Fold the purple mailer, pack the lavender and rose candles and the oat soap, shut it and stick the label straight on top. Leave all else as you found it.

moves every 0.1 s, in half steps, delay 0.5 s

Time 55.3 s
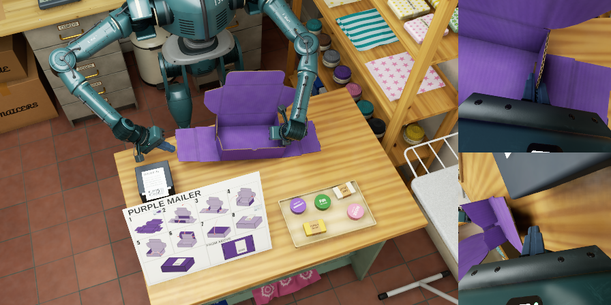C558 R435885497569572510429569490000e347808535 L528888516478583551597518513003e553817557

R530462503 L499504501
R524460503e510474491 L499504501503500500500
R521462503e507474493 L499504501503500497500
R523474501e512482492 L499504501505500493500
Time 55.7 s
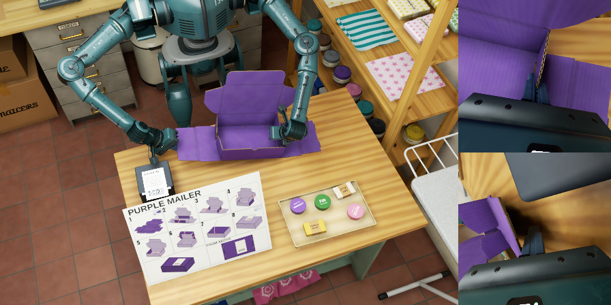C558 R447888499570570510430571490000e353811529 L528888516477583551597518513003e554817558

R524486503500498500513e513486491 L499504501503500489500
R522498504503496500500 L499504501504500486500
R522506504507494502524 L499504501504500486500
R518510505513488502500 L499506501504500486500
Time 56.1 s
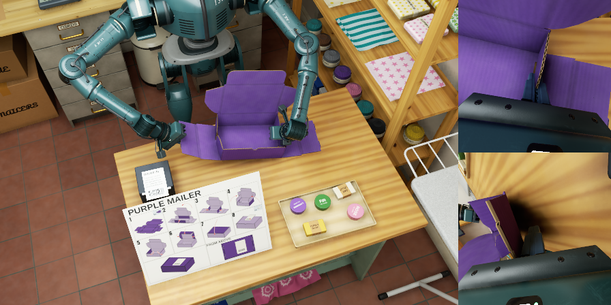C558 R453880500570570510430571490000e356806526 L528888516477583551597519513003e553817558

R515508508518480502521 L499508501505500488500
R515498511524476503500 L499510501505500488500
R516486512525474504515 L499512501505500490500
R523478514524476503500
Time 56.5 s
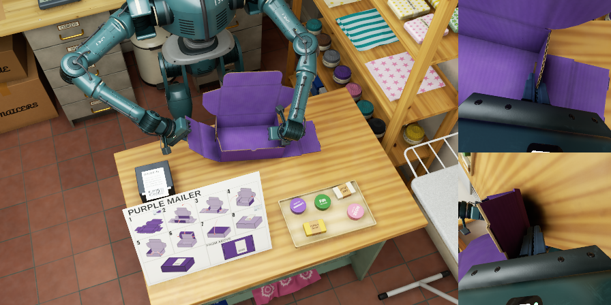C558 R458876501570571512430571489006e359803524 L528888516483584551598512514003e552816557

R533472516522480504510e545514481 L500512503503500494500
R539482516512486516500 Le490500495
R543492515503494530500
R543500515498498537500
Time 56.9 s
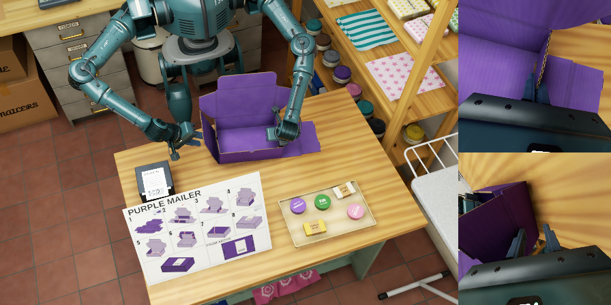C558 R462877503565569530430571490035e366807520 L528888516490585552599503514003e550816555

R537510515495500537500
R523516511494500538500
R517518509495500539500
R511516506495502539500
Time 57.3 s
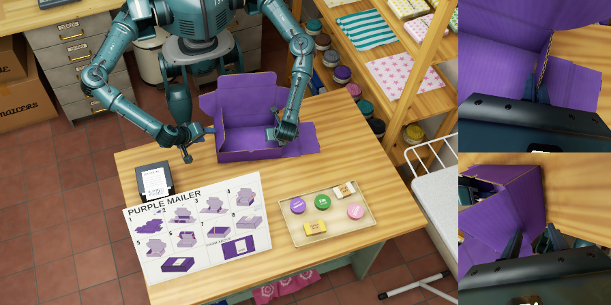C558 R467872506555568549427567489051e377808515 L528888516491584553599502514004e550816555

R507514505494502538500
R504514502494500538500
R504514499495500537500e563498505
R503510497496500522500e535506503
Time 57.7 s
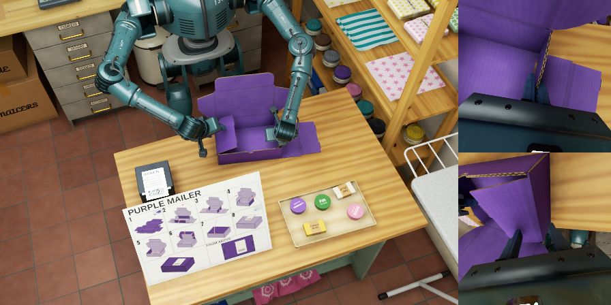C558 R474873509533581548411544486053e392800512 L528888516493585553599500513003e549815554

hold
hold
hold
R501508499498500507500
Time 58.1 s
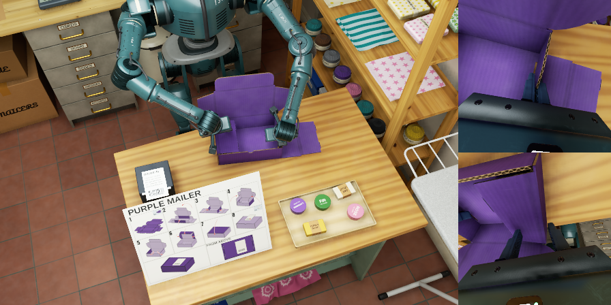C558 R476875511508589544402516486053e407796512 L528888516493585553599500513003e549815554

R503514500498500513492
R500524500
R494530497501500504480
R489532497
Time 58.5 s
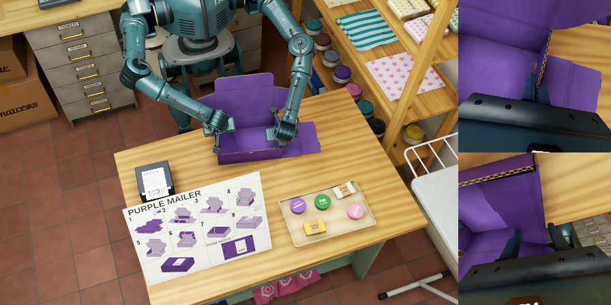C558 R476876511500590543401507485053e412797512 L528888516493585553599500513003e549815554

R492530500
R496522504503502506503
R497510508506506513511
R498508507510504520500
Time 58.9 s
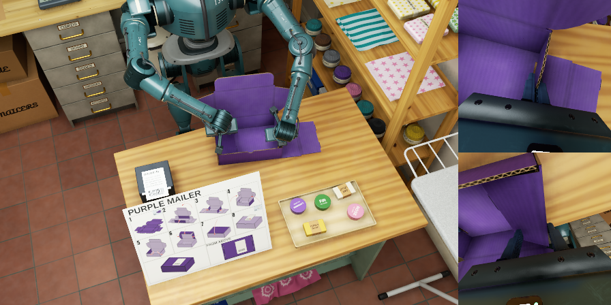C558 R477878511495591542401501485048e415798512 L528888516493585553599500513003e549815554

R497514506514502528503e546540509 Le496508498
R495516507515502529500
R491512505514504528491
R489508502508502517500
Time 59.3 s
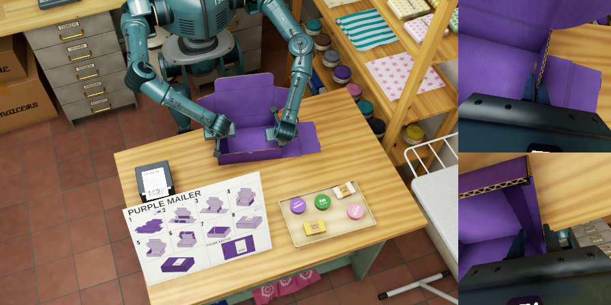C558 R475883511493590543401498486038e416801512 L528888516493585553599500513003e549815554

R489506499503500506484
R489506499
R486506499500500503490
R487506498501500504490
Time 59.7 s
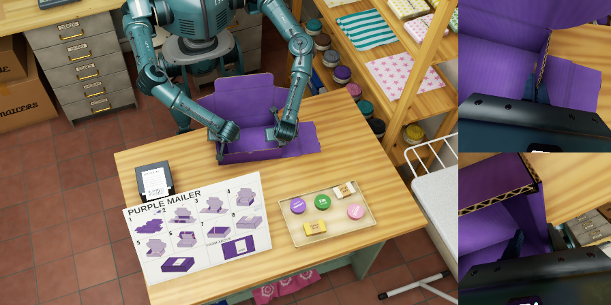C558 R474885512478583551402482488048e425808514 L528888516493585553599500513003e549815554

R486506499501498504490
R486506499500498503490
R486506499501500504490
R489514499501502504490
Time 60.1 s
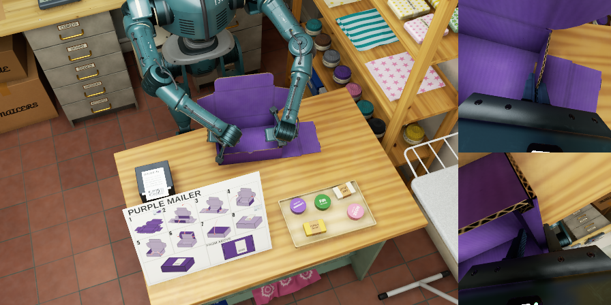C558 R472885513474580554404476489034e427810515 L528888516493585553599500513003e549815554

R492522500
R494530500
R494536500
R493540501
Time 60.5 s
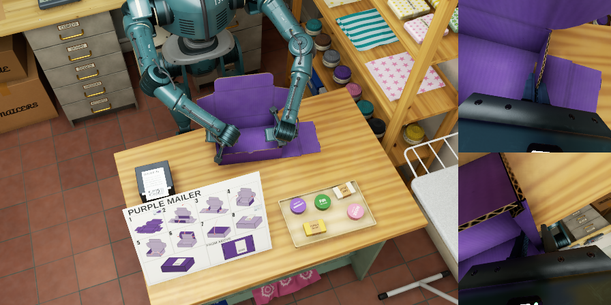C558 R471885512474580554404476488025e425809514 L527888516493585553599500513003e549815554

R493542501
R494540503508500506504
R493540504
hold
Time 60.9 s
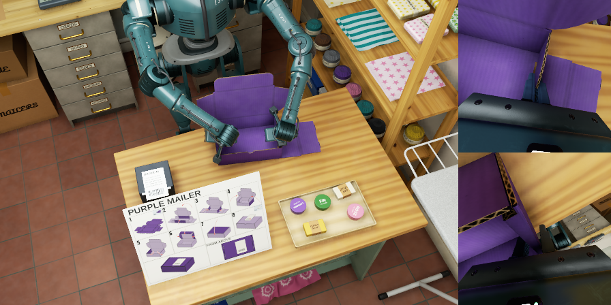C558 R470886512474580554404476488021e425809514 L527888516492585553599500513003e548815554

hold
R493536507515502508500
hold
L500512503
